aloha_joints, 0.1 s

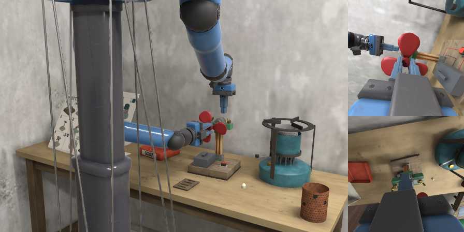R joints -19 51 44 -2 -96 16, 675 -23 261, 0 -3 -100, 4 -100 3, 0. L joints -45 -5 81 -109 -40 25, 514 -29 213, 99 -13 1, 1 -3 -100, 22. Torso joints 845. Base. Camera -949 -783 666, 82 52 -24, 54 -84 0
[-0.789, -0.092, 1.414, -1.902, -0.700, 0.435, 0.23, -0.324, 0.899, 0.763, -0.029, -1.669, 0.280, 0.00, 0.845, 0.000, 0.000, 0.000]

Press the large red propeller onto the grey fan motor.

[-0.787, -0.088, 1.409, -1.905, -0.699, 0.438, 0.14, -0.324, 0.895, 0.766, -0.029, -1.667, 0.281, 0.00, 0.845, 0.000, 0.000, 0.000]
